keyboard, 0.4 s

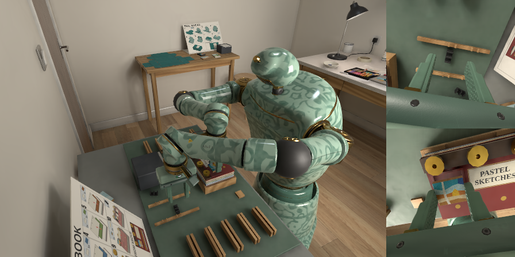R 68 595 671, 0 100 0, -41 0 91, 41. L -60 588 519, 0 100 0, -93 0 -38, 44. Base. Camera 699, -1 54 84, 100 2 0

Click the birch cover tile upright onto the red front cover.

R> f2 s1 x10
